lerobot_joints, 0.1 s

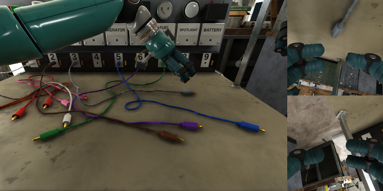R joints 32 92 -12 132 51 -62 -6, 505 -344 131, 67 0 -74, 28 93 25, 26, tips 0 -22 130, 12 21 131, -12 21 131. L joints 78 21 -39 74 75 -72 -115, 554 -119 55, 0 -67 -74, 97 18 -17, 25, tips 0 22 130, 12 -21 130, -12 -20 131. Torso joints 415. Base. Head 0 29. Camera 191 0 192, 88 0 -48, 0 -100 0
{"right_j1.pos": 31.6, "right_j2.pos": 91.8, "right_j3.pos": -12.1, "right_j4.pos": 132.2, "right_j5.pos": 51.2, "right_j6.pos": -62.4, "right_j7.pos": -6.2, "right_grip.pos": 21, "right_thumb_x.pos": 0.0, "right_thumb_y.pos": -22.2, "right_thumb_z.pos": 129.8, "right_index_x.pos": 11.5, "right_index_y.pos": 21.0, "right_index_z.pos": 130.7, "right_middle_x.pos": -11.5, "right_middle_y.pos": 20.8, "right_middle_z.pos": 130.5, "left_j1.pos": 78.2, "left_j2.pos": 20.7, "left_j3.pos": -38.6, "left_j4.pos": 73.9, "left_j5.pos": 75.3, "left_j6.pos": -71.8, "left_j7.pos": -115.1, "left_grip.pos": 20, "left_thumb_x.pos": 0.0, "left_thumb_y.pos": 21.8, "left_thumb_z.pos": 129.8, "left_index_x.pos": 11.5, "left_index_y.pos": -20.9, "left_index_z.pos": 130.1, "left_middle_x.pos": -11.5, "left_middle_y.pos": -20.4, "left_middle_z.pos": 130.9, "t1.pos": 415.0, "forward.pos": 0.0, "left.pos": 0.0, "turn_left.pos": 0.0, "pan.pos": -0.1, "tilt.pos": 28.6}

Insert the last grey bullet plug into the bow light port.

{"right_j1.pos": 31.5, "right_j2.pos": 91.9, "right_j3.pos": -12.0, "right_j4.pos": 132.2, "right_j5.pos": 51.2, "right_j6.pos": -62.3, "right_j7.pos": -6.2, "right_grip.pos": 20, "right_thumb_x.pos": 0.0, "right_thumb_y.pos": -22.1, "right_thumb_z.pos": 129.8, "right_index_x.pos": 11.5, "right_index_y.pos": 20.7, "right_index_z.pos": 130.6, "right_middle_x.pos": -11.5, "right_middle_y.pos": 21.5, "right_middle_z.pos": 130.6, "left_j1.pos": 77.4, "left_j2.pos": 19.4, "left_j3.pos": -39.4, "left_j4.pos": 72.3, "left_j5.pos": 74.5, "left_j6.pos": -70.2, "left_j7.pos": -116.8, "left_grip.pos": 20, "left_thumb_x.pos": 0.0, "left_thumb_y.pos": 21.8, "left_thumb_z.pos": 130.2, "left_index_x.pos": 11.5, "left_index_y.pos": -21.0, "left_index_z.pos": 130.0, "left_middle_x.pos": -11.5, "left_middle_y.pos": -20.7, "left_middle_z.pos": 131.0, "t1.pos": 415.0, "forward.pos": 0.1, "left.pos": 0.0, "turn_left.pos": 0.0, "pan.pos": -0.1, "tilt.pos": 28.6}
